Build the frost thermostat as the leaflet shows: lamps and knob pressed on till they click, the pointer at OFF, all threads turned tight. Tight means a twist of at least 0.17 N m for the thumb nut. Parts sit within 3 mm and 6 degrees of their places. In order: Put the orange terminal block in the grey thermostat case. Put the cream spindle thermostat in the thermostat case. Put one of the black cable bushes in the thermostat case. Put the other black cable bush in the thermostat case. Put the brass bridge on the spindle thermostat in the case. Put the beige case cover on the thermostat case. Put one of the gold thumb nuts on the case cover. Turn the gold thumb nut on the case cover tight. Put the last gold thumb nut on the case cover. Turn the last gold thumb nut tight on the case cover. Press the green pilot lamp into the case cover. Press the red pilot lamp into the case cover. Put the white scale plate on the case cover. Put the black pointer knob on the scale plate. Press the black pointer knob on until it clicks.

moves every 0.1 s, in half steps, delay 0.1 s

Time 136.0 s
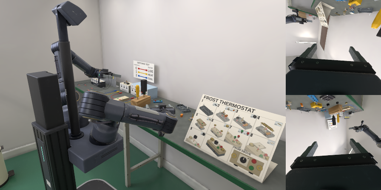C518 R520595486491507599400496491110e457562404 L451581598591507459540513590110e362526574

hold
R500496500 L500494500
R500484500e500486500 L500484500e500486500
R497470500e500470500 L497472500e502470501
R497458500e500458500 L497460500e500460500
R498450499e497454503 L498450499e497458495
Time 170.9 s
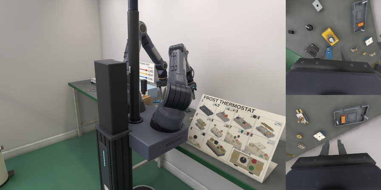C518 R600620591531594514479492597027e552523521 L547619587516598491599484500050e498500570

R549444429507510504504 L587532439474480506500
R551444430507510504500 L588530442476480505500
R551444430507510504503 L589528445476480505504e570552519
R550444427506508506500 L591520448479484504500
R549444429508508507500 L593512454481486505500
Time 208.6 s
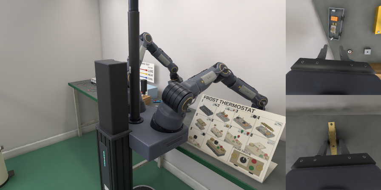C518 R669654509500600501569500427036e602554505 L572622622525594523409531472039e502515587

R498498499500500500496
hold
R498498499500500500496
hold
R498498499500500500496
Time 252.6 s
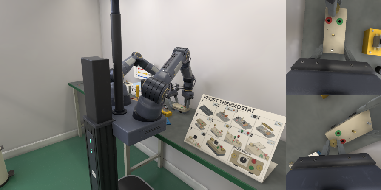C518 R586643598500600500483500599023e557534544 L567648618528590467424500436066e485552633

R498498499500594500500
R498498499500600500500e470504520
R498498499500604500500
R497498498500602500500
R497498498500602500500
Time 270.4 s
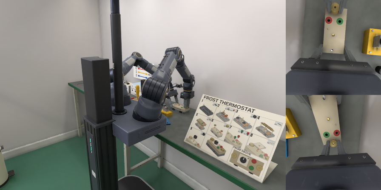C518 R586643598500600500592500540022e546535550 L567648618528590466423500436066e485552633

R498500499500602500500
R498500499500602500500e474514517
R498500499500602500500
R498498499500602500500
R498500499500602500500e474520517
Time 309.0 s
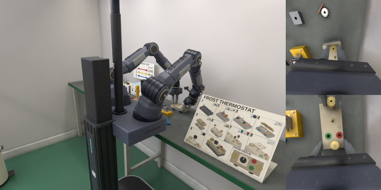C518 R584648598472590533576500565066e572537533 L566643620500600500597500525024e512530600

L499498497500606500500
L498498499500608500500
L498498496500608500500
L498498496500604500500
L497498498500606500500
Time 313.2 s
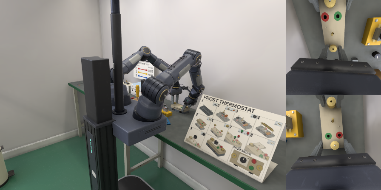C518 R584648598472590533577500564066e572537533 L566643620500600500427500432032e502539617

L498498499500396500500
L499498497500398500500
L499498497500398500500
L498498499500396500500
L498498499500396500500
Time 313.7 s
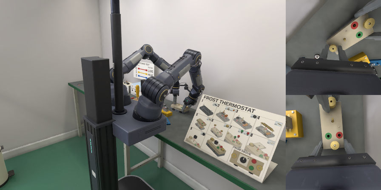C518 R584648598472590533576500564066e572537533 L566643620500600500516500401032e506534611

L499498497500398500500e513494482
L498498499500398500500
L498498499500398500500
L498498499500398500500
L498498499500396500500
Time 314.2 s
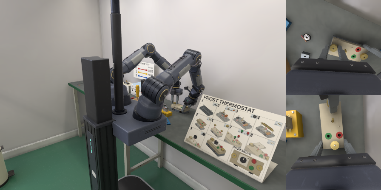C518 R584648598472590533577500564066e572537533 L566643620500600500590500457032e510532604

L498498499501398498500
L499498497501398498500
L497500498498398499500
L498500499498398499500
L498498499500398500500
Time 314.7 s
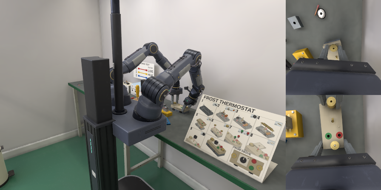C518 R584648598472590533577500564066e572537533 L566643620500600500586500552032e514530596

L499498497500400500500
L498498499500396500493
L498498499500396500500
L498498499500400500500e514506476
L498500499500416500500
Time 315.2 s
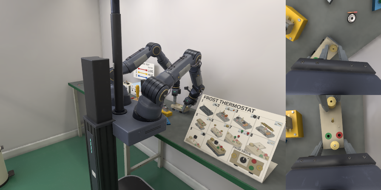C518 R584648598472590533577500564066e572537533 L566643620500600500505500600026e519530588

L498500499500444500493
L498498499500490500500
L497498498500538500500
L497498498500572500500
L497498498500592500493
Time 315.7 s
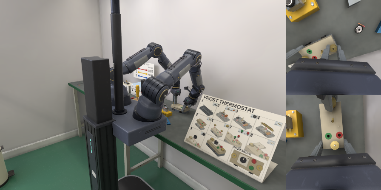C518 R584648598472590533576500565066e572537533 L566643620500600500493500600024e518530588

L498498499500600500504
L498498499500604500500
L498498499501604498500
L498498499501602498500
L498498499500600500500
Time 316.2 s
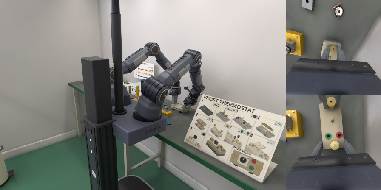C518 R584648598472590533576500565066e572537533 L566643620501600500578500562024e514530597

L498498499500600500500
L498498499500602500500e483510534
L498498499500602500500
L498498499501604498500
L498498499501604498500
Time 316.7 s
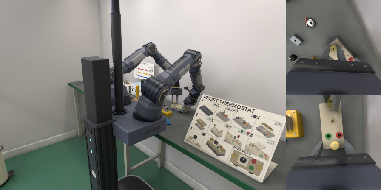C518 R584648598472590533576500565066e572537533 L566643620500600499596500471024e509532605

L498498499500604500500
L498498499500600500500
L499498497500602500500
L499498497500602500500
L499498497500602500500e486522529
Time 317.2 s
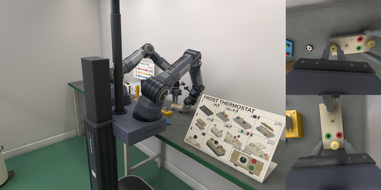C518 R584648598472590533576500565066e572537533 L566643620500600500530500405024e506535611

L499498497500604500500
L498498499500604500500
L499498497501604498500
L499498497501604498500
L498498496500604500500
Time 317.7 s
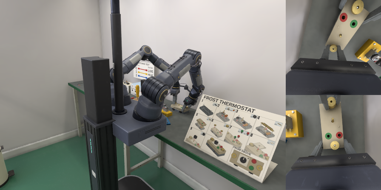C518 R584648598472590533576500565066e572537533 L566643620500600500437500422024e502539618

L498498496500602500500
L498498499500602500500
L498498499500600500500
L498498499500604500500
L499498497500604500500e490524517
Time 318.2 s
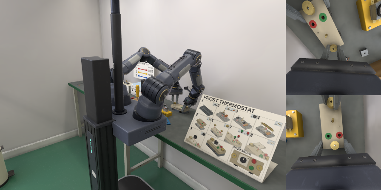C518 R584648598472590533576500565066e572537533 L566643620500600500400500507023e499543622

L499498497500604500500
L499498497500604500500
L499498497500598500510
L499498497500584500508
L499498497500562500500
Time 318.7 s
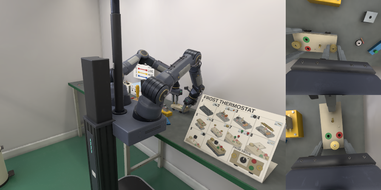C518 R584648598472590533576500565066e572537533 L566643620500600500448500585023e497548625

L499498497500536500500
hold
hold
hold
hold
hold
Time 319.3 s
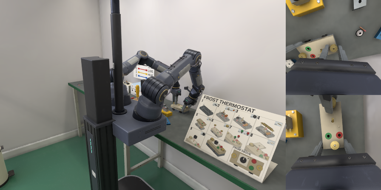C518 R584648598472590533576500565066e572537533 L566643620500600500468500595031e497548626

L498498499501476498500
L498498499501448498500e501498498
L498498499500424500500
L498500499498408499500
L499498497500400500500
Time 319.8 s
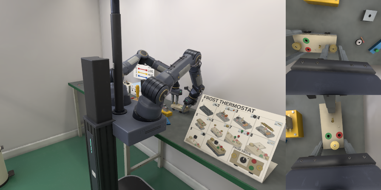C518 R584648598472590533576500565066e572537533 L566643620500600500424500565031e497546624

L497498498500400500500
L499498497500398500500
L498498499500396500500e511492488
L501498498500396500500
L498498499500398500500
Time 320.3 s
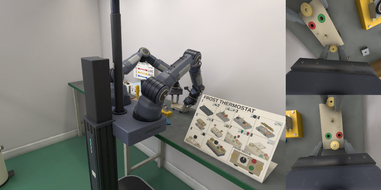C518 R584648598472590533576500565066e572537533 L566643620500600500403500474031e500542621

L498498499500396500500
L498498499500398500500
L498498499500400500500
L498498499500398500500
L499498497498398499500
